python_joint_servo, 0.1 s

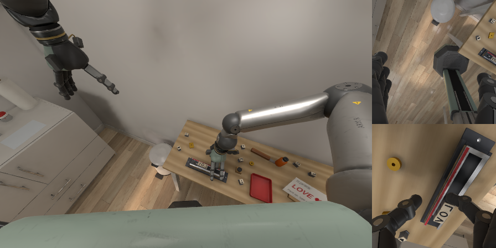R joints 89 39 -119 125 -62 -20 -11, 380 -158 74, 5 6 -100, -100 -2 -5, 35, tips 0 -27 145, 23 99 132, 0 26 147, -23 96 135. L joints -26 142 42 104 -80 44 -131, 488 300 464, 0 0 -100, 0 -100 0, 126, tips 0 76 145, 23 -74 147, 0 -74 147, -23 -74 147. Torso joints 828. Base. Camera 130 -3 727, 61 -3 -79, -4 -100 0
right.servo_j([1.549, 0.687, -2.072, 2.182, -1.074, -0.347, -0.186])
right.gripper.move(0.035)
right.move_thumb(0.000, -0.027, 0.145)
right.move_index(0.023, 0.099, 0.132)
right.move_middle(0.000, 0.026, 0.147)
right.move_ring(-0.023, 0.096, 0.135)
left.servo_j([-0.461, 2.475, 0.732, 1.811, -1.388, 0.766, -2.290])
left.gripper.move(0.126)
left.move_thumb(0.000, 0.076, 0.145)
left.move_index(0.023, -0.074, 0.147)
left.move_middle(0.000, -0.074, 0.147)
left.move_ring(-0.023, -0.074, 0.147)
torso.move(0.828)
base.move(0.000, 0.000, 0.000)

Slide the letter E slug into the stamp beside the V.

right.servo_j([1.612, 0.780, -2.147, 2.183, -1.042, -0.309, -0.655])
right.move_thumb(0.000, -0.028, 0.145)
right.move_index(0.023, 0.103, 0.129)
right.move_ring(-0.023, 0.099, 0.132)
